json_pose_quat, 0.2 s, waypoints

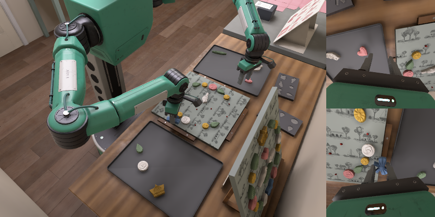R 490 -167 63, 0 0 -100, 30 -95 0, 32. L 641 228 57, 0 -1 -100, -34 -94 1, 47. Base. Camera 779 -651 810, -37 52 -77, 82 58 0
{"right": {"position": [0.490, -0.167, 0.063], "rotation": [0.001, 0.988, 0.152, 0.002], "gripper": 0.032}, "left": {"position": [0.641, 0.228, 0.057], "rotation": [0.003, 0.985, -0.174, 0.000], "gripper": 0.047}, "base": [0.000, 0.000, 0.000]}

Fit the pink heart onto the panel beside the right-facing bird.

{"right": {"position": [0.467, -0.120, 0.063], "rotation": [0.001, 0.948, 0.318, 0.002], "gripper": 0.000}, "left": {"position": [0.647, 0.259, 0.049], "rotation": [0.003, 0.996, -0.086, -0.001]}}
